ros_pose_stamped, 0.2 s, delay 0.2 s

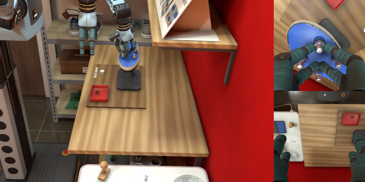R 359 -200 418, 0 0 -100, 0 100 0, 112, tips 19 -66 131, 19 66 131, -19 66 131, -19 -66 131. L 503 84 238, 10 9 -99, -67 75 0, 12, tips 19 14 131, 19 -14 131, -19 -6 128, -19 6 128. Base. Camera 496 -1264 940, 4 82 -57, 100 -2 5
right_pose: {position: {x: 0.3594, y: -0.1998, z: 0.4183}, orientation: {x: 0.000, y: -1.000, z: -0.001, w: 0.001}}
right_gripper: {position: 0.1117}
right_thumb: {thumb_x: 0.0186, thumb_y: -0.0658, thumb_z: 0.1312}
right_index: {index_x: 0.0186, index_y: 0.0657, index_z: 0.1312}
right_middle: {middle_x: -0.0186, middle_y: 0.0657, middle_z: 0.1312}
right_ring: {ring_x: -0.0186, ring_y: -0.0657, ring_z: 0.1312}
left_pose: {position: {x: 0.5026, y: 0.0835, z: 0.2383}, orientation: {x: -0.356, y: 0.932, z: 0.022, w: 0.063}}
left_gripper: {position: 0.0123}
left_thumb: {thumb_x: 0.0186, thumb_y: 0.0141, thumb_z: 0.1309}
left_index: {index_x: 0.0186, index_y: -0.0143, index_z: 0.1312}
left_middle: {middle_x: -0.0186, middle_y: -0.0065, middle_z: 0.1279}
left_ring: {ring_x: -0.0186, ring_y: 0.0064, ring_z: 0.1281}
base: {forward: 0.0000, left: 0.0000, turn_left: 0.000}

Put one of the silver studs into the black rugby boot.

right_pose: {position: {x: 0.3593, y: -0.2002, z: 0.4183}, orientation: {x: 0.000, y: -1.000, z: -0.001, w: 0.000}}
left_pose: {position: {x: 0.4897, y: 0.0886, z: 0.2532}, orientation: {x: -0.702, y: 0.709, z: 0.048, w: 0.049}}
left_gripper: {position: 0.0257}
left_thumb: {thumb_x: 0.0186, thumb_y: 0.0213, thumb_z: 0.1311}
left_index: {index_x: 0.0186, index_y: -0.0208, index_z: 0.1312}
left_middle: {middle_x: -0.0186, middle_y: -0.0167, middle_z: 0.1296}
left_ring: {ring_x: -0.0186, ring_y: 0.0170, ring_z: 0.1297}
base: {forward: -0.0001, left: 0.0000, turn_left: 0.000}
